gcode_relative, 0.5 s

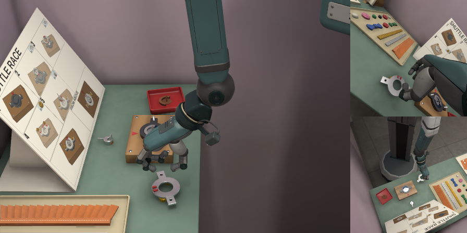R 397 302 66, 0 0 -100, 77 64 0, 17, tips 17 25 109, 17 70 112, 6 43 77. Base. Camera -212 913 861, 54 -59 -60, -75 -65 -4

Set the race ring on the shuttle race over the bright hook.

G91 G1 X0.0 Y0.0 Z0.0 A0.0 B0.0 C0.0 S96.0
M100 (thumb) -2.3 -31.7 8.1
M100 (index) 7.7 29.6 5.8
M100 (middle) 1.3 61.5 38.8
